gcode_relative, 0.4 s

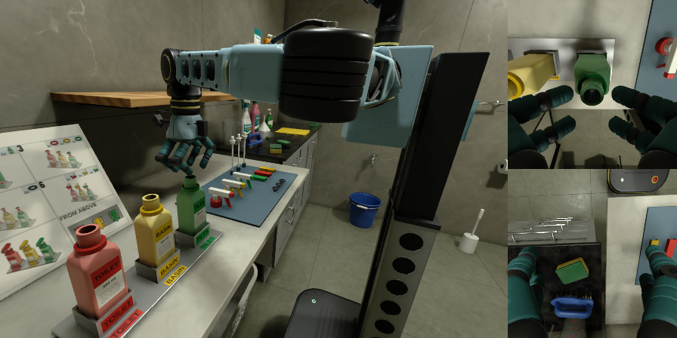R 348 -347 255, 0 0 -100, 0 100 0, 112, tips 19 -66 131, 19 66 131, -19 66 131, -19 -66 131. L 408 406 183, 0 0 -100, 3 -100 0, 33, tips 19 25 109, 19 -25 109, -19 -25 110, -19 25 109. Base. Camera 70 795 376, 39 -86 -34, -90 -43 4

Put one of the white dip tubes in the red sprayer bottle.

T2 G91 G1 X0.0 Y0.0 Z0.0 A0.0 B0.0 C0.0 S109.2
T2 M100 (thumb) 0.0 37.1 19.0
T2 M100 (index) 0.0 -37.0 18.3
T2 M100 (middle) 0.0 -36.5 18.3
T2 M100 (ring) 0.0 36.5 18.3
